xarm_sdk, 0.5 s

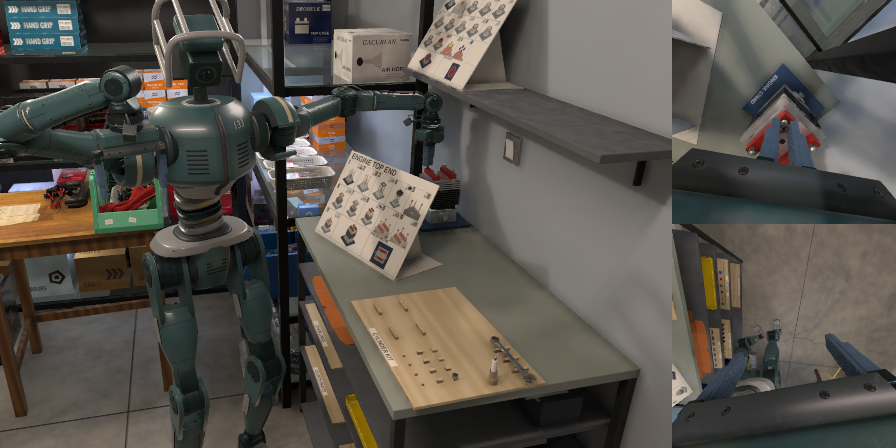R 360 -298 418, 0 0 -100, 0 -100 0, 110. L 84 797 210, 2 0 -100, -20 98 0, 12. Base. Camera 1545 -640 842, -75 53 -40, 58 82 1
right.set_servo_cartesian([359.5, -298.3, 417.6, -180.0, 0.1, 0.0])
right.set_gripper_position(850)
left.set_servo_cartesian([84.3, 797.3, 209.5, -179.8, 1.2, -168.5])
left.set_gripper_position(96)
base.move(0.0, 0.0, 0.0)

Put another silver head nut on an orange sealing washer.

left.set_servo_cartesian([84.3, 796.7, 200.8, -179.7, 1.2, -168.6])
left.set_gripper_position(72)
base.move(0.1, -0.1, 0.0)
